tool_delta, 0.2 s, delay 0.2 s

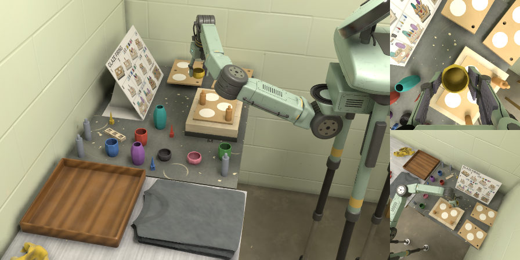R 43 951 1739, -8 98 19, 92 0 38, 55. Base. Camera 1158, 2 59 81, 100 -3 0

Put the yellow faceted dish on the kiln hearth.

R500500499500500500490 B427507590
